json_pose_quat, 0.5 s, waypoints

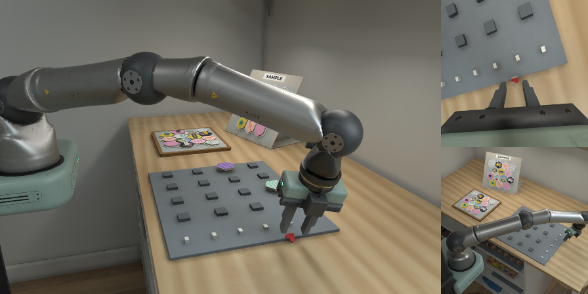R 577 -400 861, -9 33 -94, 96 -22 -17, 32. Camera 264 -940 1230, 27 91 -32, 96 -29 0
{"arm": {"position": [0.577, -0.400, 0.861], "rotation": [0.160, -0.777, -0.605, -0.068], "gripper": 0.032}}

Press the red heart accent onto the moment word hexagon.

{"arm": {"position": [0.576, -0.398, 0.851], "rotation": [0.169, -0.738, -0.643, -0.117], "gripper": 0.030}}
